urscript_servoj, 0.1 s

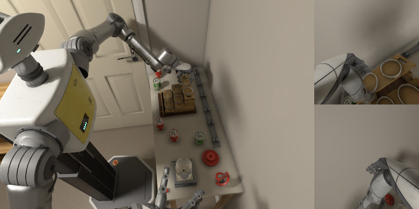R joints -13 35 20 136 -119 49 -83, 476 -255 1266, 54 84 1, 78 -49 -38, 104, tips 9 -10 133, 25 112 135, 7 113 135, -11 113 131. L joints 16 76 -53 110 17 -38 76, 555 440 976, 5 -5 -100, -100 -8 -5, 52, tips 12 -9 134, 26 -77 135, 7 -77 136, -11 -47 60. Torso joints 925. Base. Camera 464 -420 1894, -8 60 -80, 99 0 -11
servoj([-0.2232, 0.6088, 0.3515, 2.3749, -2.0702, 0.8533, -1.4522]) # right
rq_move(0) # right
set_thumb([0.009, -0.010, 0.133]) # right
set_index([0.025, 0.112, 0.135]) # right
set_middle([0.007, 0.113, 0.135]) # right
set_ring([-0.011, 0.113, 0.131]) # right
servoj([0.2734, 1.3203, -0.9315, 1.9270, 0.2922, -0.6619, 1.3338]) # left
rq_move(127) # left
set_thumb([0.012, -0.009, 0.134]) # left
set_index([0.026, -0.077, 0.135]) # left
set_middle([0.007, -0.077, 0.136]) # left
set_ring([-0.011, -0.047, 0.060]) # left
set_torso([0.925])
set_base([0.000, 0.000, 0.0000])

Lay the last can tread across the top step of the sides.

servoj([0.2743, 1.3190, -0.9314, 1.9308, 0.2917, -0.6663, 1.3347]) # left
rq_move(164) # left
set_thumb([0.015, -0.041, 0.129]) # left
set_index([0.024, -0.063, 0.132]) # left
set_middle([0.006, -0.059, 0.129]) # left
set_ring([-0.011, -0.046, 0.061]) # left
set_base([0.000, 0.000, -0.0004])
